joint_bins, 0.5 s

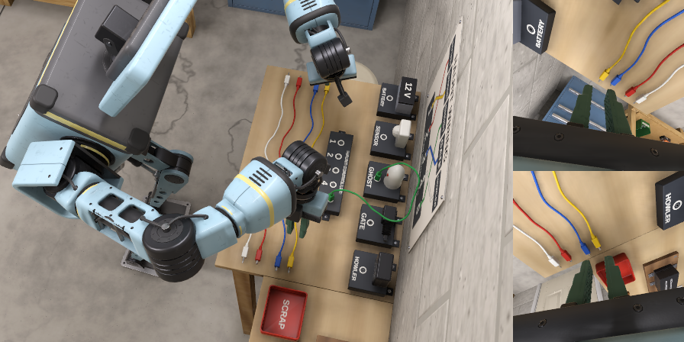R joints 149 27 -113 90 102 -96 -22, 557 -207 121, 4 -33 -94, 98 -17 10, 19. L joints 148 24 -113 88 101 -97 -13, 563 203 122, 5 37 -93, -94 -31 -17, 19. Torso joints 341. Base. Camera 599 -683 1412, -11 42 -90, 97 23 -2

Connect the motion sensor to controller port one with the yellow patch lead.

117 104 106 124 112 112 109 44 115 115 111 131 113 110 88 44 127 128 128 128
